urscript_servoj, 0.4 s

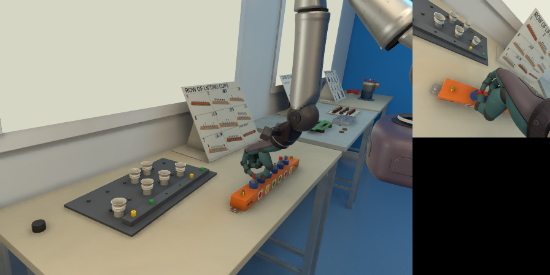R joints 1 51 0 132 13 -40 2, 427 -23 61, 0 0 -100, 96 -28 0, 2, tips 18 34 106, 18 58 108, 7 44 65, -10 42 58, -22 41 52. Torso joints 844. Base. Camera 129 728 418, 51 -81 -29, -84 -55 6
servoj([0.0232, 0.8951, -0.0029, 2.3035, 0.2326, -0.6975, 0.0298])
rq_move(249)
set_thumb([0.018, 0.034, 0.106])
set_index([0.018, 0.058, 0.108])
set_middle([0.007, 0.044, 0.065])
set_ring([-0.010, 0.042, 0.058])
set_little([-0.022, 0.041, 0.052])
set_torso([0.844])
set_base([0.000, 0.000, 0.0000])

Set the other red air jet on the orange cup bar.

servoj([0.0251, 0.8723, -0.0047, 2.3107, 0.2251, -0.6816, 0.0243])
rq_move(221)
set_thumb([0.018, 0.027, 0.107])
set_index([0.018, 0.066, 0.107])
set_middle([0.007, 0.044, 0.070])
set_ring([-0.010, 0.042, 0.060])
set_little([-0.021, 0.039, 0.055])
